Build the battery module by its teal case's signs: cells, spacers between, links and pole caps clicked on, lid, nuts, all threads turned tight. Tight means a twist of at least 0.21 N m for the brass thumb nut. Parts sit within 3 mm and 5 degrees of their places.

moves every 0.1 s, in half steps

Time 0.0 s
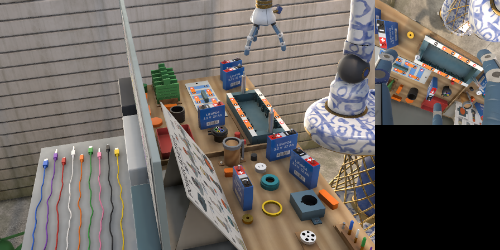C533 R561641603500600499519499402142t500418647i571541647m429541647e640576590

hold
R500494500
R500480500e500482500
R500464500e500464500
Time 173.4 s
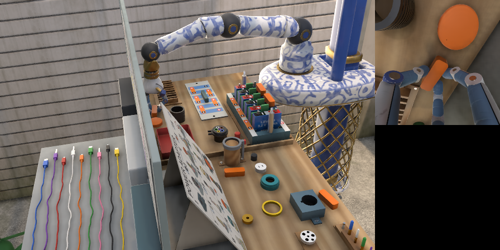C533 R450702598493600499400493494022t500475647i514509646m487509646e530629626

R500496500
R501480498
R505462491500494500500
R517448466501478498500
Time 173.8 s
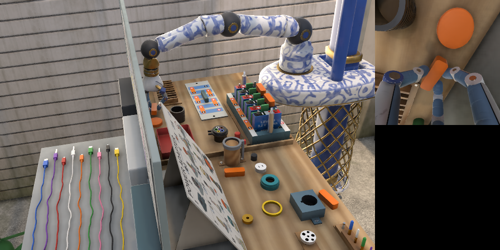C533 R450698597492600499401492493022t500475647i513509646m486509646e531627626

R530444441504460497500
R542450423505442498500t500506498i499496499
R551460418505426498500
R557466417504418497500
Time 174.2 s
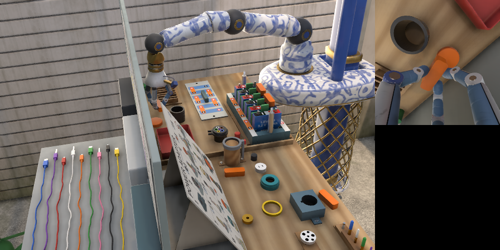C533 R458688583494600500411494454023t500475647i514509646m486509646e535622619

R561470417504418497500
R566474420504418497500
R574476423503418499500
R578476432503418499500
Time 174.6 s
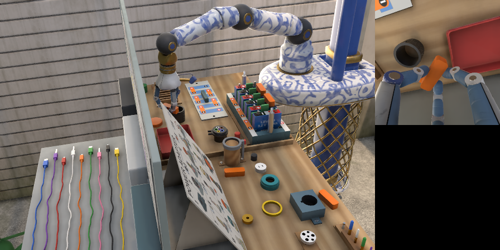C533 R472683566495600499453497412023t500475647i514509646m486509646e541615613

R583478435504416497500
R587480441504418497500
R593482451503418499500
R599482461503418499500m501496499
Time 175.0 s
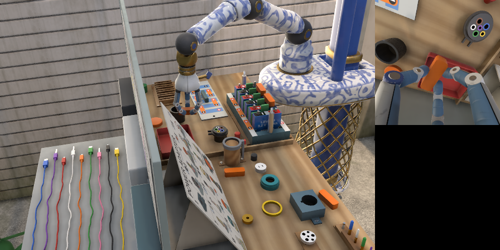C533 R490679553496600499512500401023t500475647i514509646m486509646e549605611

R602482468502416496500
R603484475502416496500
R602484485501418498500
R606484496501418498500
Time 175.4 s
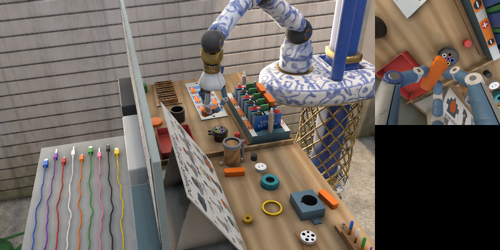C533 R512675548497600499567501426023t500475647i514509646m486509646e557593614

R607486502502418496500
R605488510502418496500
R605488514501418498500
R602486521501420498500
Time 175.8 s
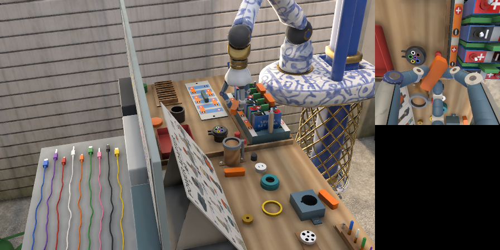C533 R535673550499600499597501477023t500475647i514509646m486509646e565583620

R596488523501426498500
R575492521501444498500
R551494515501464498500
R525496508499482497500
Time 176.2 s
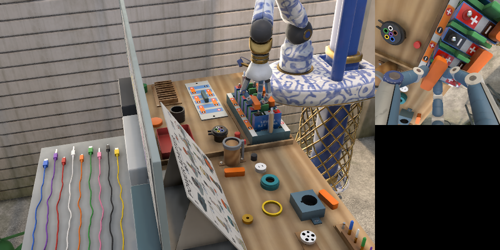C533 R551671554499600499598501520023t500475647i514509646m486509646e571577626

hold
R500500500501500498500
hold
R500498500
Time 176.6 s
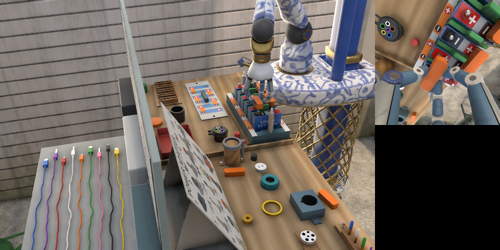C533 R552671554500600499598500522023t500475647i514509646m486509646e571577626

hold
R499502502
R497508501498502499500
R497510501
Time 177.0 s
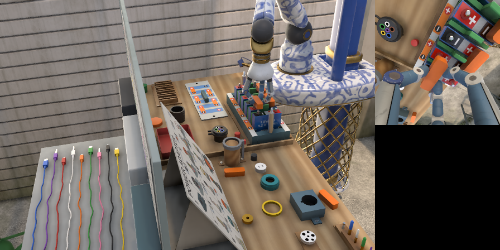C533 R552672554500600499598500521023t500475647i514509646m486509646e571577626

R499508502498502499500
R499508502
R497508501
R497508501498502499500
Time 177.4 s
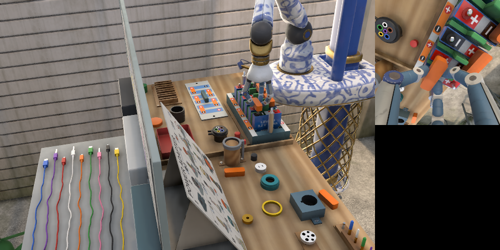C533 R551674554501600498598500521023t500475647i514509646m486509646e570578626

R500508500
R500508500
R500510500
R500510500
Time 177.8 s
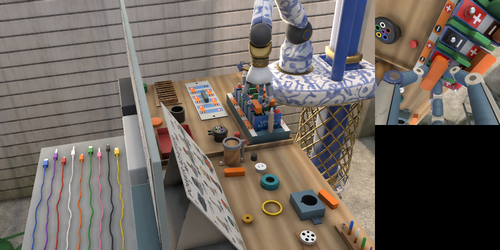C533 R551676554501600498598499520023t500475647i514509646m486509646e569578626

R500510500
R500510500
R500508500
hold
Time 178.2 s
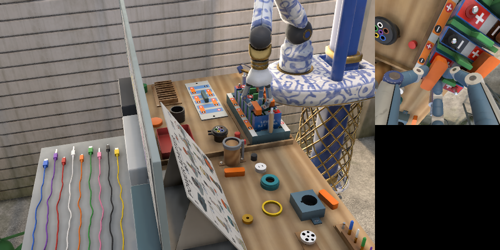C533 R551678554501600497598499520022t500475647i514509646m486509646e569579626

hold
Rt500503499i499498500m500498500
Rt500499500i500500501m500500501
R500500500i501500500m499501500
R500496500t500498500i502501500m498501500
R500482500t500498500i503501500m497501500
R497470501t500497500i503501500m497501500
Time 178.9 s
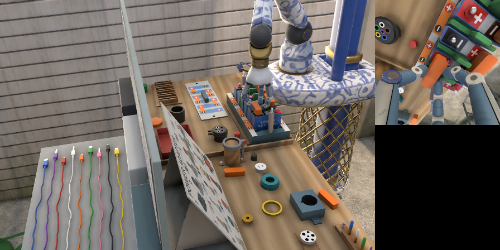C533 R551675554501600497598499520028t500472647i516510646m484510646e569578626

R488472498502500501500i503501500m497501500
R478484495504500502500t500500499i506503500m494503500
R476496494504500502500t500502500
R479502496504500502500t500503500
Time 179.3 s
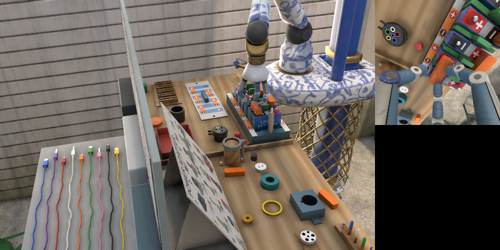C533 R547673554500600499598500520035t500472646i521513646m479513646e569579626

R488512498
R496520498i501500500m499500500
R500520500i501500500m499500500
R500524500
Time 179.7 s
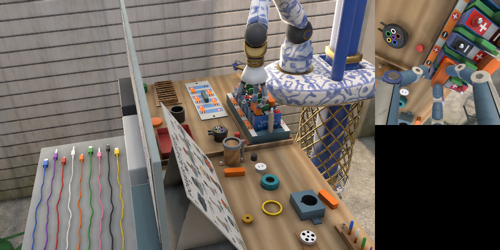C533 R546674553500600500598500520035t500473647i522512645m478512645e567580624

Rm499501501
Ri501501502
Ri501502503m498502503
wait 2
R498508499i502502503
R498494499t500503500i500501502m499501502
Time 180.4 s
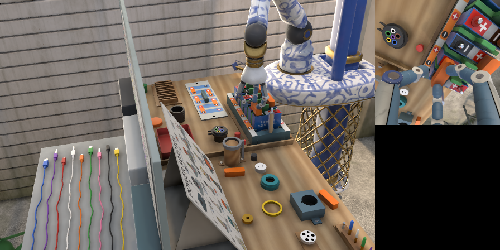C533 R546674553500600500598500520035t500473647i522513646m478513646e567580624

R496478500500504500500t500505500i497499501m503498501
R492464503500514500500t500505500i495497500m505497500
R482466504499534502500t500505500m506496499
R472478506500550500500t500505500i495497500m505497500
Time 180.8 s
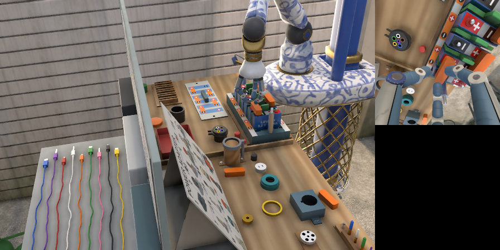C533 R544669554500600500600500508027t500479647i519511647m481511647e569579626

R465488507500548500500t500505500i495497500m505497500
R467494508500538500500t500505500i495497500m505497500
R481498506500520500500t500505500i495497500m505497500
Rt500505500i495497500m505497500
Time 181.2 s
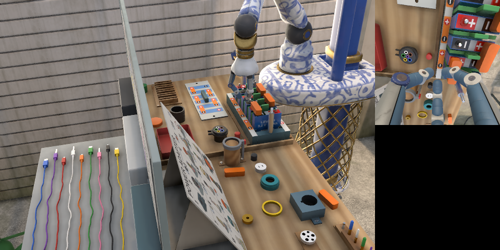C533 R538667555500600500598500480015t500485647i514508647m487508647e568579626

Rt500505500i495497500m505497500
R500500500502500501500t500505500i495497499m505497499
Rt500505500i495497499m505497499
Rt500505500i495497500m505497500
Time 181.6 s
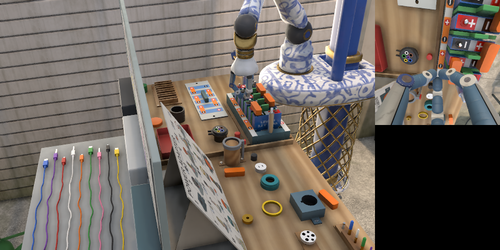C533 R538667555500600501598500480002t500491647i508505647m492505647e568579625

Rt500505500i496497500
Rt500502499i498498499m503498499 B500502500
Rt500506497i494496496m506496496 B499506500
Rt500506497i493496496m507496496 B498511500
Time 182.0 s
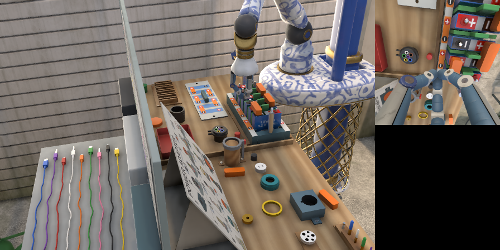C533 R538667554500600500598500480000t500492647i507504647m494504648e569579624

B497516500
B496520500
Ri494496497 B495524500
B495528500
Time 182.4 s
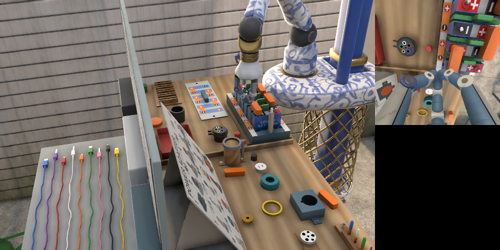C533 R541667547500600500598500480000t500493647i506504647m494504647e572579617

B494532500
B493535499
B493537499
B492540500
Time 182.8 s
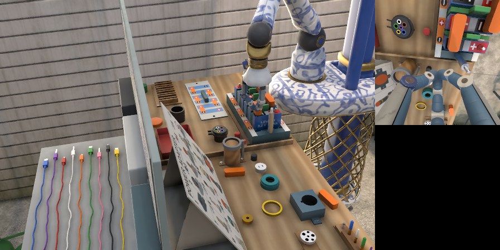C533 R547667533500600501598500480000t500493647i506504647m494504647e577579603

B492543500
B491545500
B491546500
Rt500505498m506497497 B491547500
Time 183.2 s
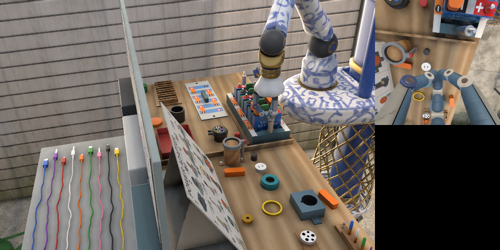C533 R554667515500600501598500480000t500493647i506504647m494504647e584579585

B491547499
B491547499
Ri494497497 B491547500
B491547500
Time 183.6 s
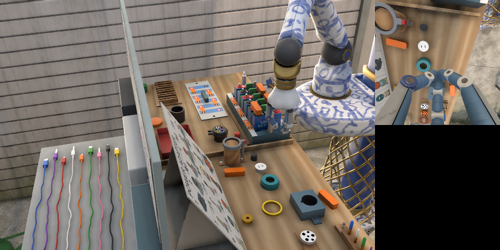C533 R561667496500600500598500480000t500493647i507504647m494504648e592579566

B492545500
Rt500504497 B492543500
B492541500
B493538499
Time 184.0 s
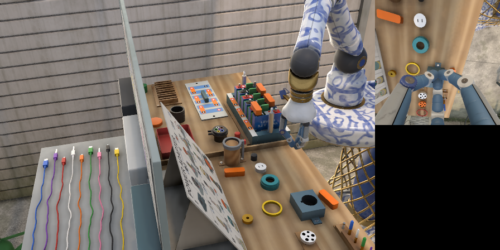C533 R568667479500600501598500480000t500493647i506504647m494504648e598579549

B493535499
B494532500
B494528500
B495525500
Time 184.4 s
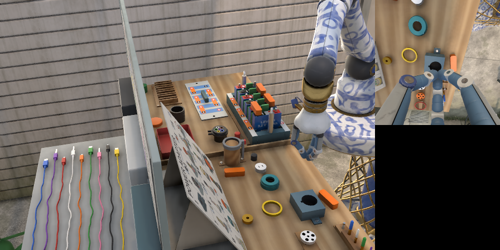C533 R573667466500600501598500480000t500493647i506504647m494504648e604579536

B496520500
Rm505497497 B497516500
B498512500
Ri495496497 B499508500
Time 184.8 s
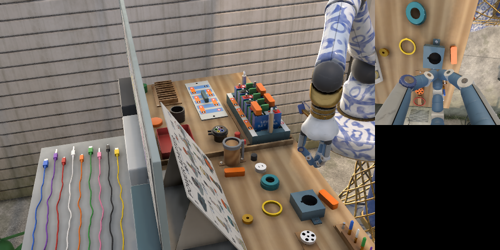C533 R576667459500600501598500480000t500493647i506504647m494504647e606579529

hold
hold
Ri495497497
hold
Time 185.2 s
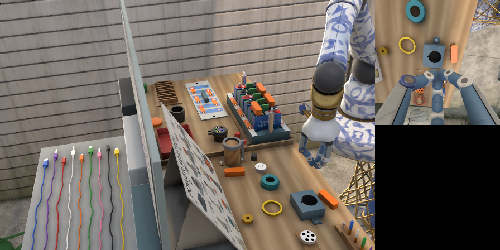C533 R576667458500600501598500480000t500493647i506504647m494504647e606579528

hold
hold
R510512503500510500500
R521528504500522500500
R534546509500540500500
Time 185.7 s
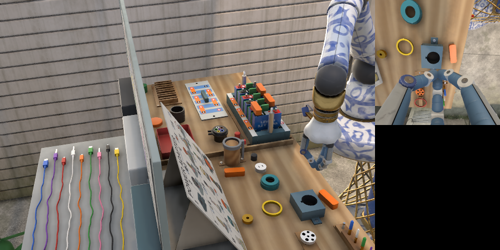C533 R578670459500600501596500472000t500493647i507504647m494504647e607579528

R545560510500556500500
R548568511500566500500
R546566511500564500500
R538552509500550500500
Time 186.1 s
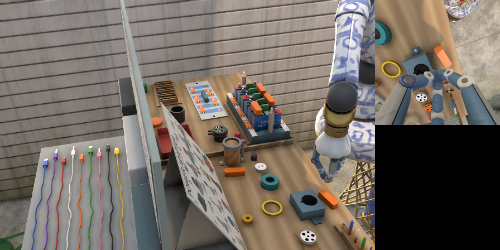C533 R587683461500600500575500434000t500493647i507504647m494504647e611578525

R528534508500532500500t500504498
R514516503498514499500
hold
R500500500500500500500
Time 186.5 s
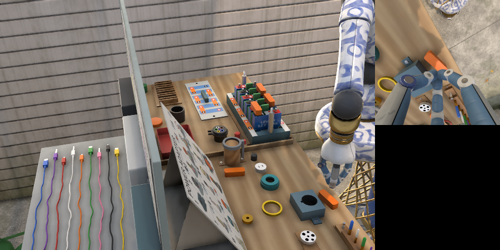C533 R591688461500600500565500424000t500493647i507504647m494504647e612578524

Rm505498497
hold
R500502500
R497514501
R496528503
R498532504
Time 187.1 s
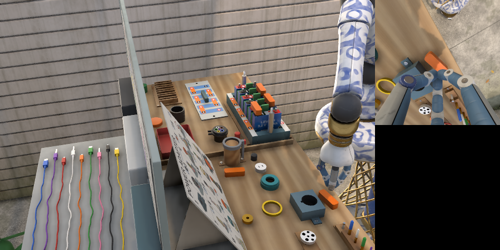C533 R590691462500600500565500424000t500493647i506504647m494504647e611579522

R499528502
R499524502
R499522502
R500522500
